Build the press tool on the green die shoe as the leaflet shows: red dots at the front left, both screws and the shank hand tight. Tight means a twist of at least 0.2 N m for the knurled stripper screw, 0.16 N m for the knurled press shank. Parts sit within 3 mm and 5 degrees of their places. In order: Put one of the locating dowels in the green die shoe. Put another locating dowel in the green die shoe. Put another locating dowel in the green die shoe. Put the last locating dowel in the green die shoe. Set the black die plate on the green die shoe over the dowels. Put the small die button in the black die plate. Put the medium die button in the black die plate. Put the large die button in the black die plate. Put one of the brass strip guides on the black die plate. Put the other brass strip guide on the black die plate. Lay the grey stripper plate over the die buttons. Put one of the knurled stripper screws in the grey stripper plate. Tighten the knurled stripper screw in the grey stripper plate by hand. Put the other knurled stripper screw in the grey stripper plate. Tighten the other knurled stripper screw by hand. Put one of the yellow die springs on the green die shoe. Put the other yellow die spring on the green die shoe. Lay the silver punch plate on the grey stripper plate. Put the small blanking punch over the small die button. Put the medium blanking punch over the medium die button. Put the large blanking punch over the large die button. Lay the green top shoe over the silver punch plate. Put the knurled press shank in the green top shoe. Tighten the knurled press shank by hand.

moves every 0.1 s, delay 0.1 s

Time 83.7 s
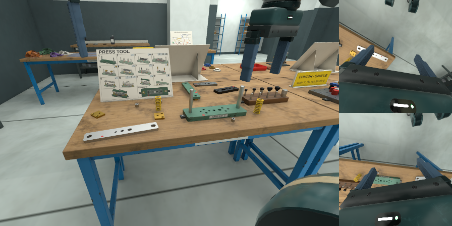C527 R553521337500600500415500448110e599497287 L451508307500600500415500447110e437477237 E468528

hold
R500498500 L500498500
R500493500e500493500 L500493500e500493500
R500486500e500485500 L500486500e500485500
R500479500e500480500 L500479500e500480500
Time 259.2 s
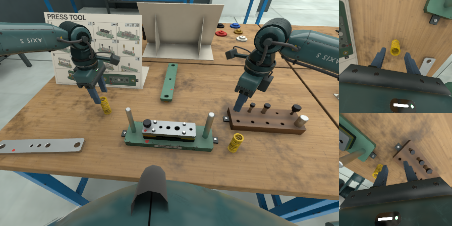C547 R563588338500600499555500583043e616537284 L437595356500600500490500401052e401520293 E495548

R541500507500471499500
R542500506500471499500
R542500506500472500500
R542500506500472500500
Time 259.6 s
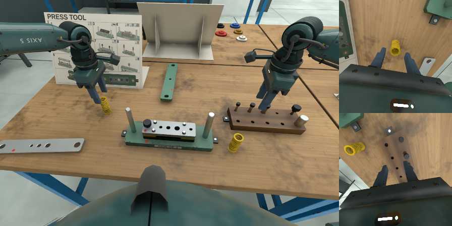C547 R581588340500600499516501599043e621537277 L437595356500600500490500401052e401520293 E495548

R541500506500472500500
R541500507500472499500
R541500507500472499500
R541500506500472500500
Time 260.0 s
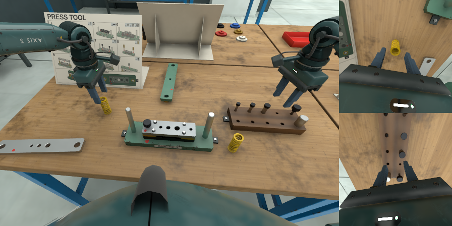C547 R597588342500600499480501598043e623537273 L437595356500600500490500401052e401520293 E495548

R538500505500474500500
R534501505500477500500
R524508504500483499500
R513515502501490499500
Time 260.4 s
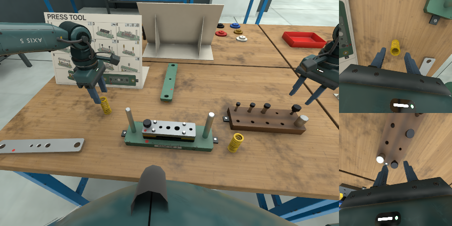C547 R613588344499600499445500584043e624536271 L437595356500600500490500401052e400520293 E495548

R505518501e501500499
R502515500500499500500
R500508500
hold
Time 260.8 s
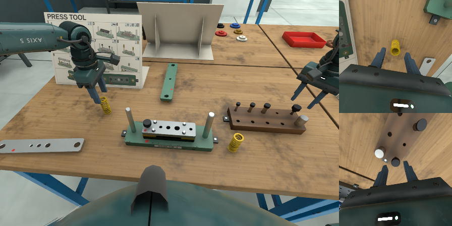C547 R617595344500600499438500578043e624537271 L437595356500600500490500401052e401520293 E495548

hold
R500500500
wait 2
R500507500
R500513500
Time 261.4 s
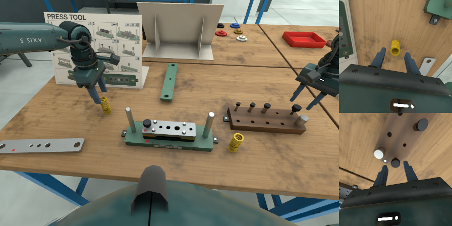C547 R617595344500600499438500578043e624537271 L437595356500600500490500401052e401519293 E495548

R500515500
R500512500
R500507500
hold
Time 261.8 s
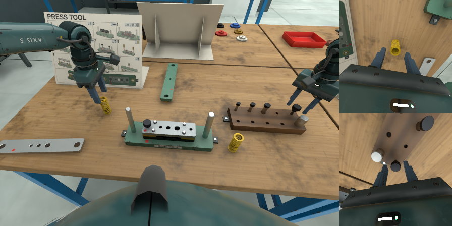C547 R617601344500600499438501578043e624539271 L437595356500600500490500401052e401520293 E495548

hold
R500500500500500500460
R500500500500500500460
R500500500500500500460
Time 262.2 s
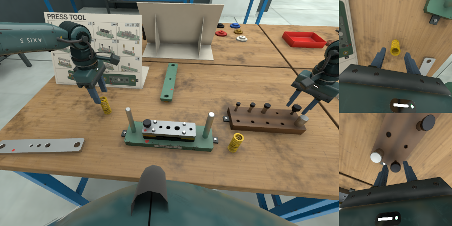C547 R617601344500600499438501578032e624539271 L437595356500600500490500401052e401520293 E495548

hold
hold
hold
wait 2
R500493500
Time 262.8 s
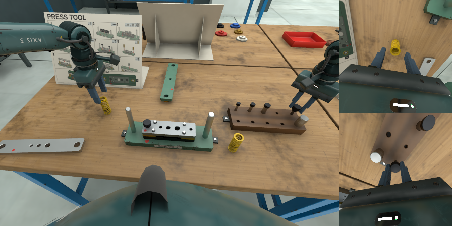C547 R617601344500600499438501578024e624539271 L437595356500600500490500401052e401520293 E495548

R500484500
R500474500
R499468500
R493468500500497500500
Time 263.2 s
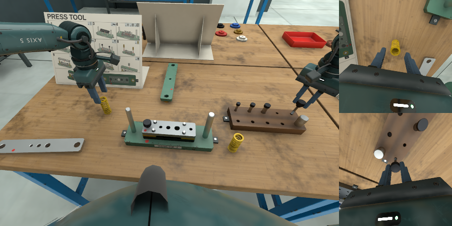C547 R617591344500600500438500578024e624536271 L437595356500600500490500401052e401520293 E495548

R485472500500493500500
R474481501500489500500
R465490501500485500500
R460495500500483500500
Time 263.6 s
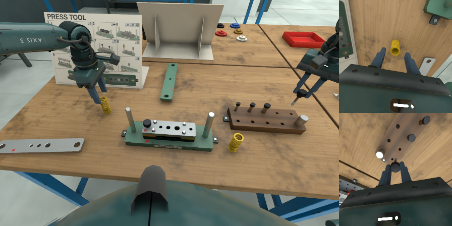C547 R606583345500600500426500567024e623535273 L437595356500600500490500401052e401520293 E495548

R458496500500482500500
R457495501500481500500
R457495500500481500500e490497517
R457495499500481500500e489496517
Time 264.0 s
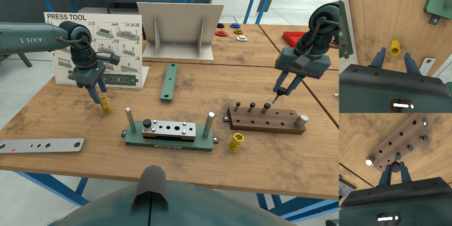C547 R588581345500600500410500544024e619534279 L437595356500600500490500401052e401519293 E495548

R458494497500481500500e488498516
R458494495499481500500e488499517
R458495494500482500500e487498516
R459495492500482501500e487497514
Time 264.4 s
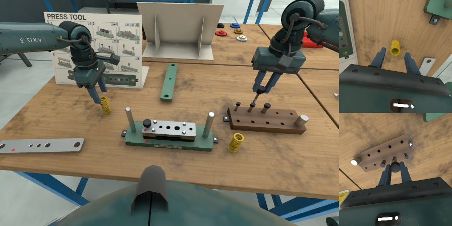C547 R569579344501600500402501518024e614534286 L437594356500600500490500401052e401519293 E495548

R459495490500481501500
R459494488500481500500
R460494486500481500500
R461495484500481500500
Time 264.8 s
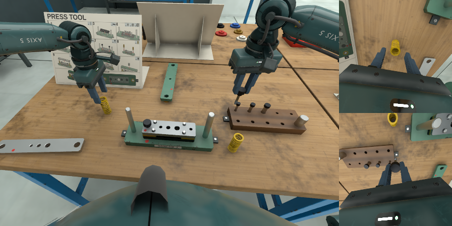C547 R552576340501600500401501489024e608533293 L437595356500600500490500401052e401519293 E495548

R461495483499481500500
R461495482499482500500
R461495481500482501500
R462494480500482501500
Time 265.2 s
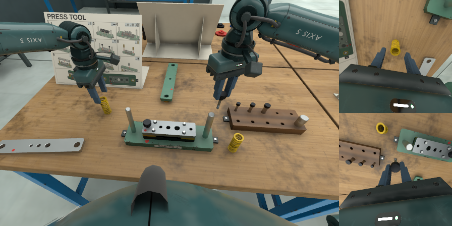C547 R535574332501600500408501462024e599532300 L437594356500600500490500401052e401519293 E495548

R463494481500482500500
R466498483500483500500
R472504486500486500500
R483516491500492501500e488505506
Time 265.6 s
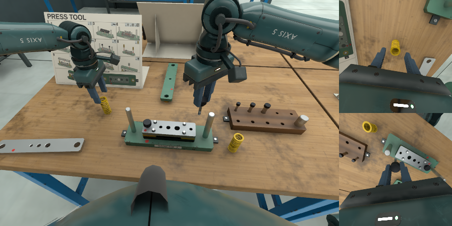C547 R521573326501600500418501442024e592531305 L437594356500600500490500401052e401519293 E495548

R492527496500496501500e497509502
R498526499
R500518500
R500509500
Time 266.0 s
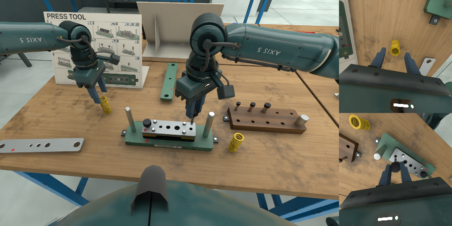C547 R518583324500600500422500438024e589535306 L437594356500600500490500401052e401519293 E495548

hold
hold
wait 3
R500503500
R500507499
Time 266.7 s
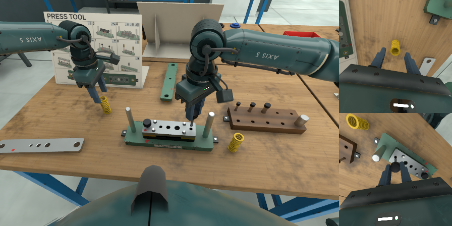C547 R518585324500600500422500438024e589536306 L437594356500600500490500401052e401519293 E495548

R500509499
R500509500
R500508500
R500507500
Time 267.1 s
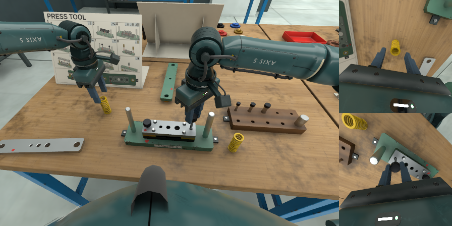C547 R518589324500600500422500438024e589538306 L437594356500600500490500401052e400519293 E495548

R500504500
hold
hold
R500504500
R500509500
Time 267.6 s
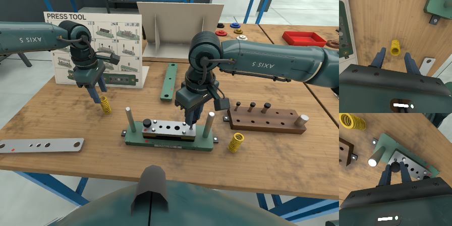C547 R518590324500600500422500438024e589539306 L437594356500600500490500401052e401519293 E495548

R500514500
R500516500
R500514500
R500509500
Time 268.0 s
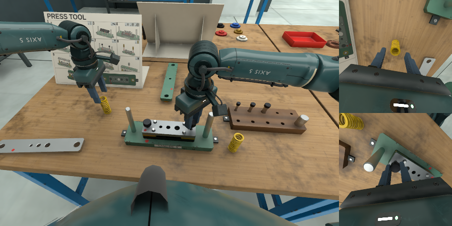C547 R518596324501600500422500438024e589542305 L437594356500600500490500401052e401519293 E495548

hold
R501503499
hold
hold
R501503500499522500500
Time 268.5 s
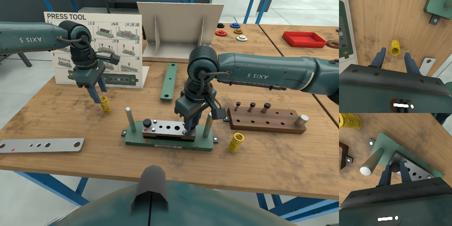C547 R518597324500600500422500438024e589542305 L437594356500600500490500401052e401519293 E495548

R501503500499544500500
R501503499499553500500
R501502499499555500500
R500502499499556500500
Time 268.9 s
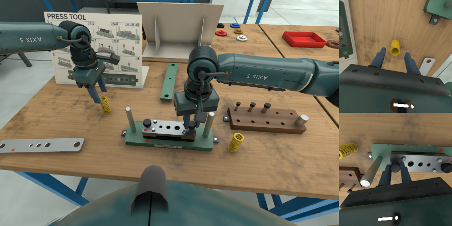C547 R518597324501600500400501505024e589543305 L437594356500600500490500401052e401519293 E495548

R500502499499556500500
R500502499499557501500
R500502500499557501500
R500502500499557501500e501502499
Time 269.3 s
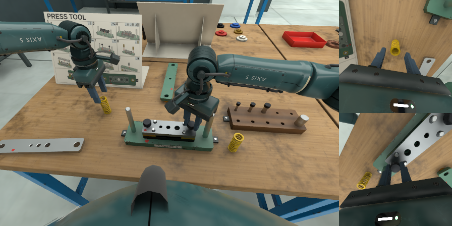C547 R518597324501600500437501577024e589545305 L437594356500600500490500401052e401519293 E495548

R500502500500556501500
R500502500500556501500
R500502500500557501500
R500502500500557501500
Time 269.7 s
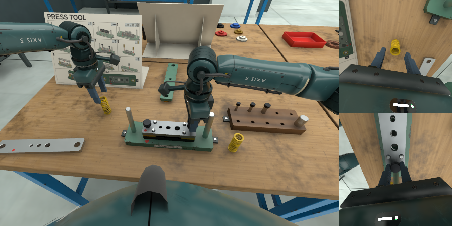C547 R518598324501600500514500599024e589547305 L437594356500600500490500401052e401520293 E495548

R500502500500557500500
R500502500500556500500
R500502501500557501500
R500502501500557501500
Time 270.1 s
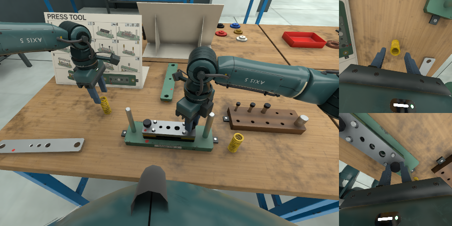C547 R518598324501600500583499556024e589549305 L437594356500600500490500401052e401520293 E495548

R500502501500557501500e500503499
R500501501500556501500
R500501501500557501500
R500501501500557501500
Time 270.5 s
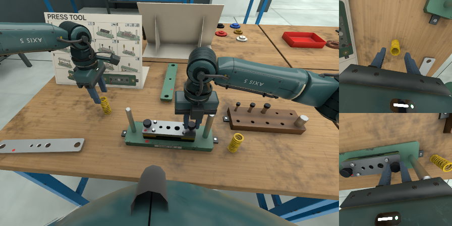C547 R518598324501600500597499476024e588551304 L437595356500600500490500401052e401520293 E495548

R500501501500557501500
R501501501500557501500
R501501501500556501500
R501501501500554501500
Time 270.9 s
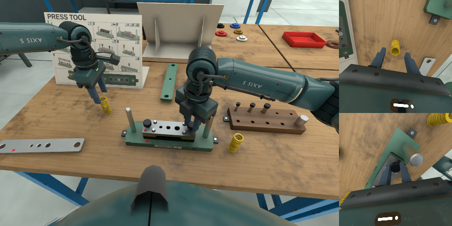C547 R518598324501600500548499412024e588554304 L437595356500600500490500401052e401520293 E495548

R501501501500549501500
R501501501500530501500
R501501501500511500500
hold
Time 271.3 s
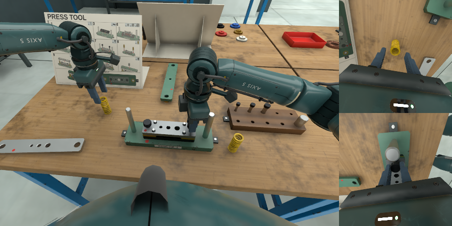C547 R518598324501600499504499400024e587556303 L437595356500600500490500401052e401520293 E495548

R501501501500501500500
hold
R501501501500500500510
R501501501500500500507
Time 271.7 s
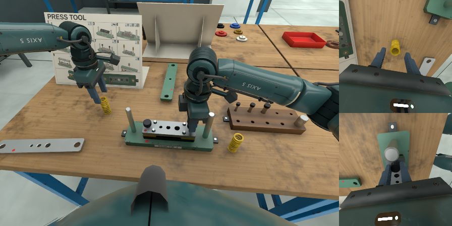C547 R518598324501600499503499400024e587556303 L437595356500600500490500401052e401520293 E495548

hold
hold
hold
hold
R500499500500496500500
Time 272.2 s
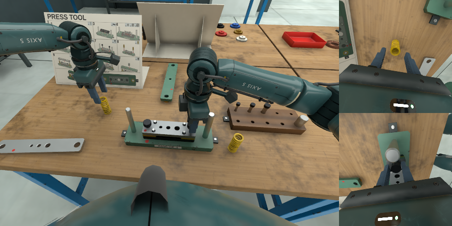C547 R518598324501600499503499400031e587556303 L437595356500600500490500401052e401520293 E495548

R500499500500477500500
R500499500500457500500
R500500500501447500500e502490502
R500500500501445500500
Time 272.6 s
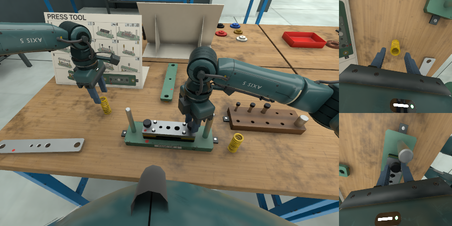C547 R518598324501600499545499411031e588555303 L437595356500600500490500401052e401520293 E495548

R500500499500444500500
R500500499500444500500
R500500500501444500500
R500500500501444500500
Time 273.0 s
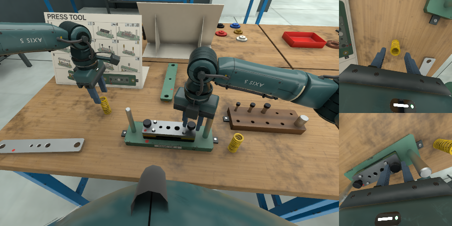C547 R518598324501600500599499483031e589551304 L437595356500600500490500401052e401520293 E495548

R500500500500444499500
R500500500500444500500
R500500500500444500500
R500500500500444500500
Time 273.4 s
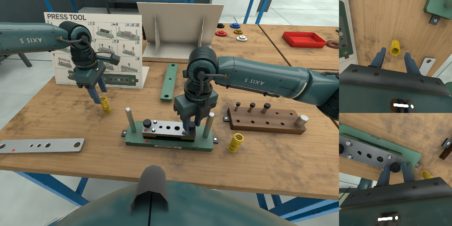C547 R518598324501600500579499561031e589549304 L437595356500600500490500401052e401520293 E495548

R500500500500444500500
R500500500500444500500
R500500500500444500500
R500500500500444500500
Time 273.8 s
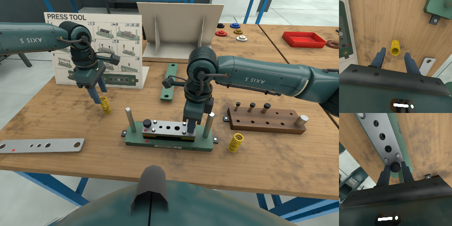C547 R518598324501600499508501600031e589547305 L437595356500600500490500401052e401520293 E495548

R500500500500444500500
R500500500500444500500
R500500500500444500500
R500500500500444500500
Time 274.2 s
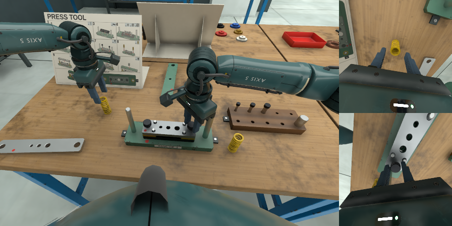C547 R518598324501600499439501579031e589546305 L437595356500600500490500401052e401520293 E495548

R500500500500444500500
R500500500500444500500
R500500500500444500500
R500500500500444500500
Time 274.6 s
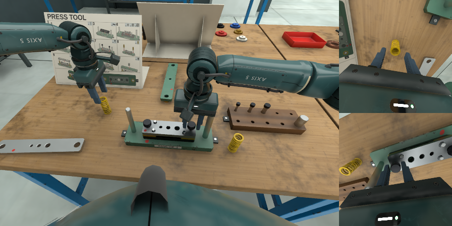C547 R518598324501600500400501508031e589544305 L437595356500600500490500401052e401520293 E495548

R500500500500444500500
R500500500500449500500
R500500500500468500500
hold
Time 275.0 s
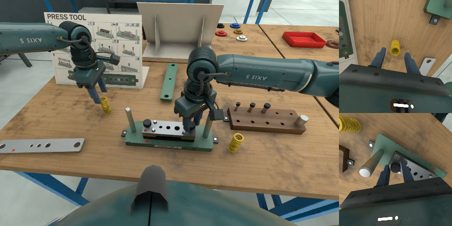C547 R518598324501600500424500435031e589543305 L437595356500600500490500401052e401520293 E495548

hold
R500500500500500500500
R500500500500500500469
hold
hold
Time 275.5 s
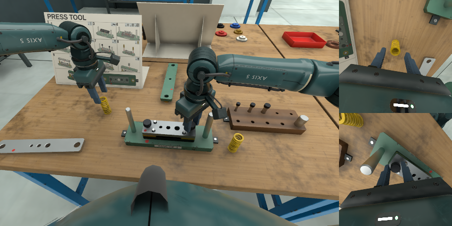C547 R518598324501600500425500434026e589543305 L437595356500600500490500401052e401520293 E495548

hold
R500500500500512500500
R500500500500534500500e501498500
R500500500500550500500
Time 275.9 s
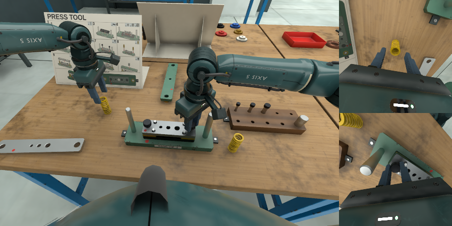C547 R518598324501600500417501445024e589543305 L437595356500600500490500401052e401520293 E495548

R500500500500555500500
R500500500500555500500
R500500500500555500500
R500500500500556500500
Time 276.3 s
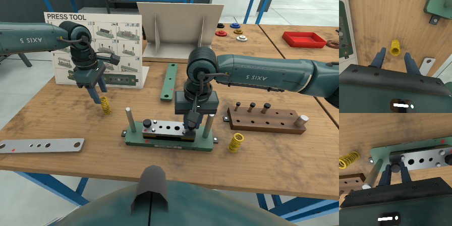C547 R518598324501600500402501522024e589544305 L437595356500600500490500401052e401520293 E495548

R500500500500557500500
R500500500500557500500
R501500500500556500500
R501500500500556500500
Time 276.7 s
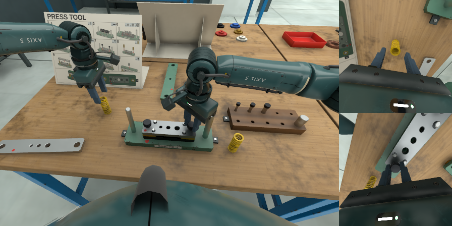C547 R518598324501600500442501582024e589546305 L437595356500600500490500401052e401519293 E495548

R501500500500556500500
R501500500500556501500e501502499
R500500500500556500500
R501500500500556500500
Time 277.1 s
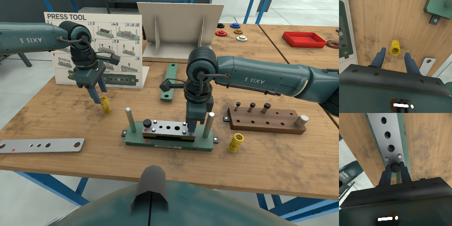C547 R518598324501600500532500595024e589548305 L437594356500600500490500401052e401519293 E495548

R501500500500557500500
R501500500500557500500
R501499500500556500500
R500499500500556500500
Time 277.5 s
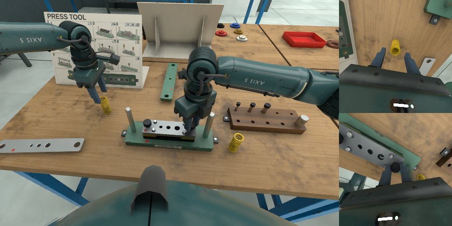C547 R518598324501600500592499540024e589550304 L437594356500600500490500401052e401519293 E495548

R500499500500556501500e501502499
R500499500500556501500
R500499500500556501500
R500499500500556501500
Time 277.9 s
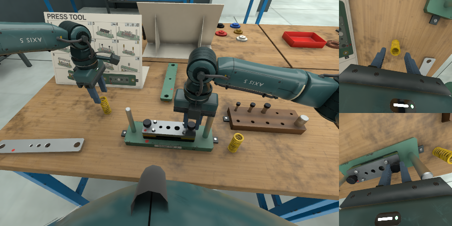C547 R518598324501600500595499469024e588551304 L437594356500600500490500401052e401519293 E495548

R500499500500557501500
R500499500500556501500
R500499501500555501500
R500499501500542501500
